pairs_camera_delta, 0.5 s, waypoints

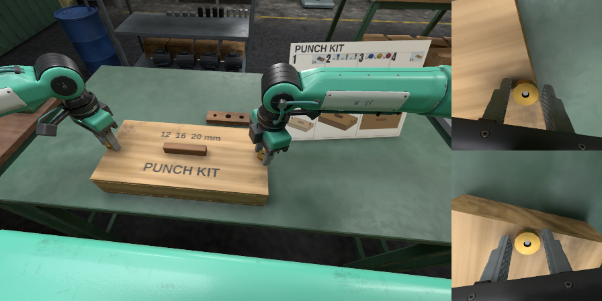R 101 11 530, -1 61 79, 32 75 -58, 38. L -332 -21 553, 0 61 79, -87 -39 30, 38. Base. Head 6 53. Camera 1322, 0 -60 -80

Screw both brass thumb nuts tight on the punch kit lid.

R: position x=+0 y=+1 z=+1 rotation rx=+0.5 ry=-28.9 rz=-37.6 | L: position x=+1 y=+0 z=+0 rotation rx=-0.2 ry=-29.2 rz=-38.1 | base forward=+0 left=+0 turn_left=+0.0 | head pan=-0.1 tilt=+0.0
